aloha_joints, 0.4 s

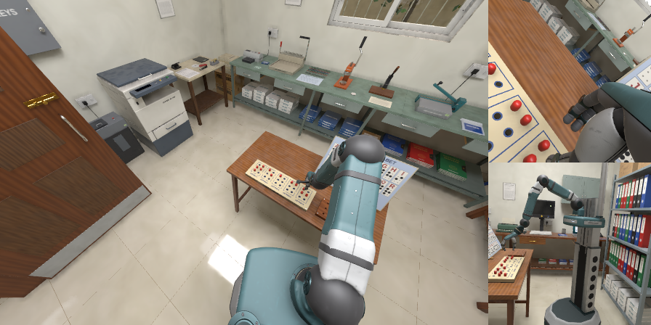R joints 9 58 106 -22 0, 611 -69 105, 0 0 -100, 99 -16 0, 46, tips 15 16 124, 21 77 126, 4 77 126. Torso joints 795. Base. Camera 15 190 962, 62 14 -78, 22 -98 0
[0.151, 1.018, 1.851, -0.377, 0.005, 0.48, 0.015, 0.016, 0.124, 0.021, 0.077, 0.126, 0.004, 0.077, 0.126, 0.795, 0.000, 0.000, 0.000]

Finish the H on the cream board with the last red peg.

[0.155, 0.813, 2.110, -0.428, 0.003, 1.00, 0.015, -0.013, 0.123, 0.021, 0.105, 0.124, 0.004, 0.106, 0.126, 0.795, 0.000, 0.000, -0.001]
